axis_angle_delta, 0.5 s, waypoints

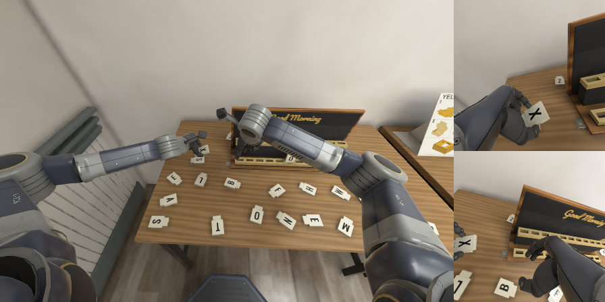R 544 -29 962, -6 25 -97, 91 -39 -16, 42, tips 15 19 124, 23 75 125, 6 75 125, -10 40 66, -21 39 60. L 602 142 905, 21 -33 -92, -96 -26 -12, 23, tips 15 -21 124, 16 -73 125, 6 -45 63, -10 -43 56, -22 -42 51. Base. Camera 114 4 1419, 69 3 -72, 4 -100 0

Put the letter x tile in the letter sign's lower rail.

right position: -1.3 5.6 1.1; rotation: 0.37 0.59 -0.71 31.0; thumb: 0.0 0.0 0.0; index: 0.0 0.1 0.0; middle: 0.0 0.0 0.0; ring: -0.1 0.0 0.0; little: 0.0 0.0 -0.1
left position: -8.2 -5.6 2.9; rotation: -0.68 -0.32 0.66 19.7; gripper: 0.8; thumb: 0.1 -1.6 -0.3; index: 0.2 1.7 -0.4; middle: 0.0 0.0 0.0; ring: 0.0 0.1 0.0; little: 0.0 0.0 0.0
base: 0.0 0.0 0.0
